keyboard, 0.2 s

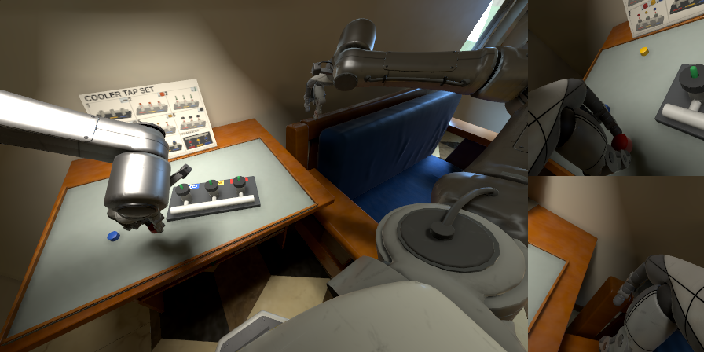R 168 275 602, 0 100 0, -24 0 97, 29, tips 14 20 134, 17 82 135, 7 47 80, -11 43 71. L -280 401 229, 0 100 -1, 93 0 -36, 10, tips 15 -31 134, 17 -68 135, 7 -48 68, -11 -46 60. Base. Camera 503, 0 70 71, 100 0 0

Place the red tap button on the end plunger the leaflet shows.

L> d33 r10 w29 e8 x10
